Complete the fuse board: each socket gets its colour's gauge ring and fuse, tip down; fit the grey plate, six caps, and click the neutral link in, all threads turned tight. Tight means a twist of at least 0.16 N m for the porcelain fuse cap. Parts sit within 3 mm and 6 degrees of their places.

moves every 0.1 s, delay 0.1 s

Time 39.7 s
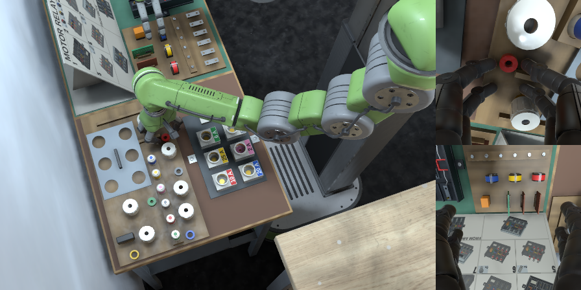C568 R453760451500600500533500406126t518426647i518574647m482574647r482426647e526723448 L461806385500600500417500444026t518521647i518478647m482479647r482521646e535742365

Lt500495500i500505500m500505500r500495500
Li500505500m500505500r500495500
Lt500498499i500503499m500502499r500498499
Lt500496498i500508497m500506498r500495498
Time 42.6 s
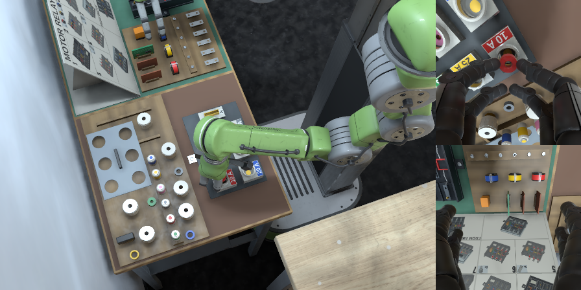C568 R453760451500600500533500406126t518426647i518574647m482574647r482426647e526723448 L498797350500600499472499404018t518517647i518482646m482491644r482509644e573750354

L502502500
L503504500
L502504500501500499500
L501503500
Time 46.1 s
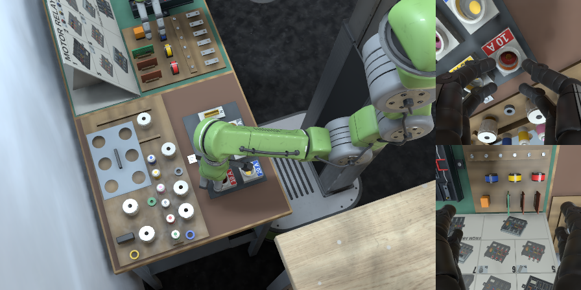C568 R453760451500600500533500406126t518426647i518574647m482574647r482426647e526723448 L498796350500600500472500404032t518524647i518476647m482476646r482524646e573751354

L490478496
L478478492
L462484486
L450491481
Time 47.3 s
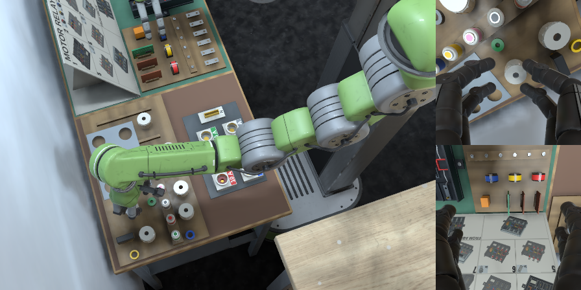C568 R453760451499600500533500406126t518426647i518574647m482574647r482426647e526723448 L445791331502600500472501404033t518525647i518476647m482475646r482525646e520732344

L495507497
L500502500
hold
L501500500
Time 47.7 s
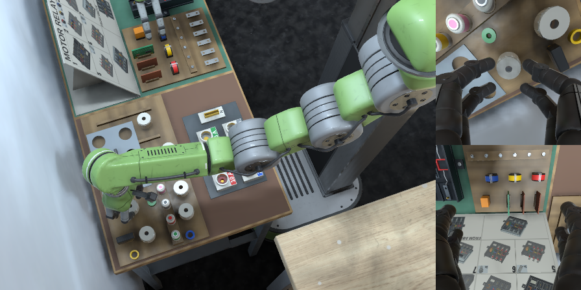C568 R453760451499600500533500406126t518426647i518574647m482574647r482426647e527723448 L443793330501600500472500404033t518525647i518476647m482475646r482525646e519731344

L501501500
L501506499
L502511499500499501500
L502514499
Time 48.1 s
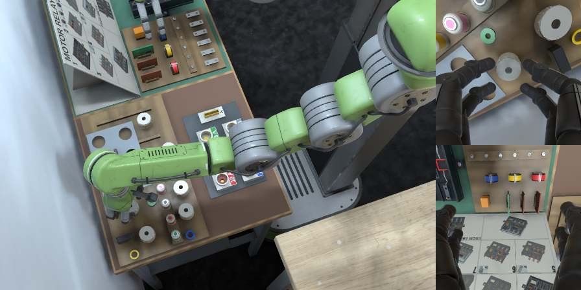C568 R453760451500600500533500406126t518426647i518574647m482574647r482426647e526723448 L443796330500600500473500404033t518525647i518476647m482475646r482525646e519732344

L502514500
L501510500
L501505500
L501502500
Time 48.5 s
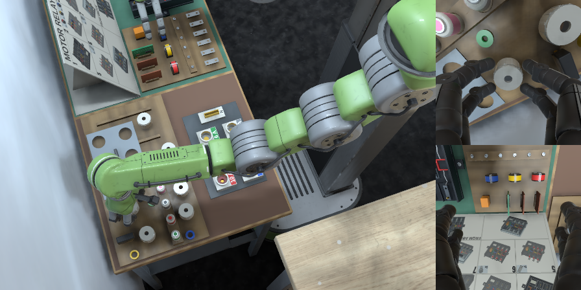C568 R453760451500600500533500406126t518426647i518574647m482574647r482426647e526723448 L443800330500600500473500404033t518525647i518476647m482475646r482525646e519732344

hold
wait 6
Lt500495500i500505500m500504500r500495500
hold
Lt500495500i500505500m500504500
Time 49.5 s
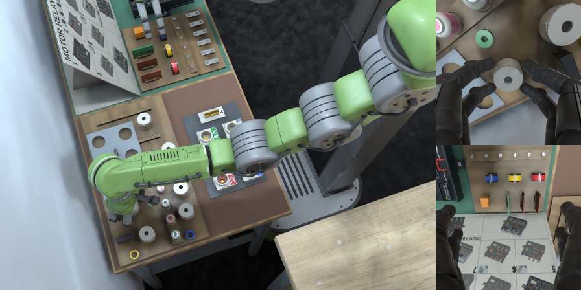C568 R453760451500600500533500406126t518426647i518574647m482574647r482426647e526723448 L443801330500600500473500404029t518522647i518477647m482477646r482523646e519733344

Lt500496500i500505500m500504500r500495500
Lt500497500m500504500
Lt500499500i500502499m500501500r500499500
L502499500t500495498i500508497m500506498r500493498
Lt500490496i500515494m500513495r500487495
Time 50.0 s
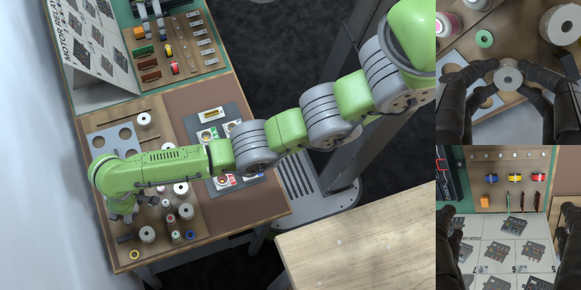C568 R453760451500600500533500406126t518426647i518574647m482574647r482426647e526723448 L443801330500600500473500404021t518519647i518481647m482480647r482519647e519733344

Lt500488495i500518493m500517494r500482493
Lm500516494r500483493
hold
Lt500493497i500511496m500510496r500487495
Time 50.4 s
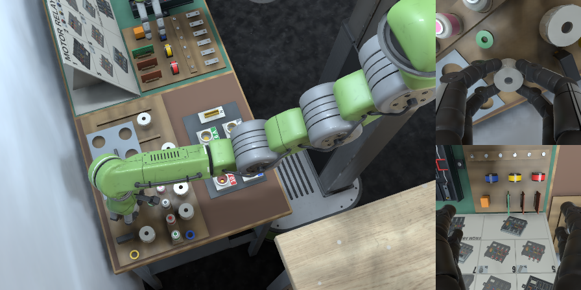C568 R453760451500600500533500406126t518426647i518574647m482574647r482426647e526723448 L443801330500600500473500404015t519516645i518484646m482483646r482517646e520733344

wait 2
L501491500t499494498
L501481500
L502468500
L506461500t500493498i500512496m500512496r500486495
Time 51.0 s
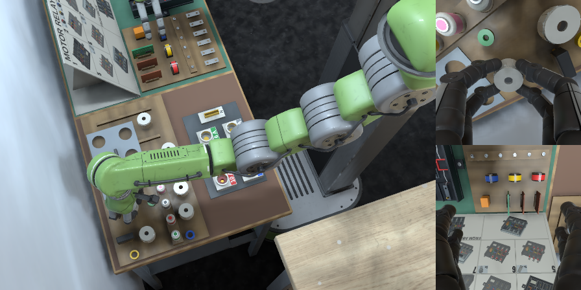C568 R453760451500600500533500406126t518426647i518574647m482574647r482426647e526723448 L443795330499600500473500404016t518516646i518484646m482483645r482517646e520732344

L521467499t500491497i500514495m500514495r500484494
L539480497t500490496i500516494m500516494r500482493
L554491497t500490496i500517493r500481492
L562496496
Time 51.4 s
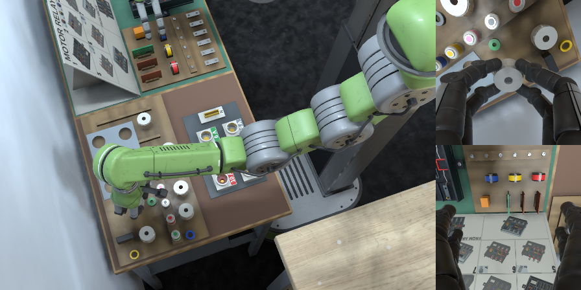C568 R453760451500600500533500406126t518426647i518574647m482574647r482426647e526723448 L457783329498600500473499404015t519515646i518484646m482483645r482517646e532738345

L565500496r500482492
L564501496t499491496
L564502496
L563503496i500516493r500483493
